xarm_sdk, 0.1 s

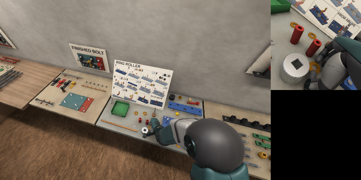R 200 507 -3, -15 15 -98, 54 84 5, 14, tips 17 25 106, 17 65 108, 6 44 73. Base. Head 66 49. Camera -28 244 773, 27 60 -76, 91 -41 0
arm.set_servo_cartesian([200.4, 507.2, -3.2, 177.0, -12.0, 147.9])
arm.set_gripper_position(125)
arm.move_thumb(17.4, 25.5, 106.1)
arm.move_index(17.5, 65.5, 108.1)
arm.move_middle(6.2, 43.7, 72.9)
base.move(0.0, 0.0, 0.0)
head.move(65.9, 49.0)

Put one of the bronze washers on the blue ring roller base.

arm.set_servo_cartesian([200.3, 507.5, -0.4, 176.9, -12.1, 148.0])
arm.set_gripper_position(0)
arm.move_thumb(17.4, 28.5, 105.1)
arm.move_index(18.5, 60.4, 106.1)
arm.move_middle(6.2, 43.7, 69.9)
base.move(0.3, 0.0, 0.0)
head.move(65.7, 49.0)
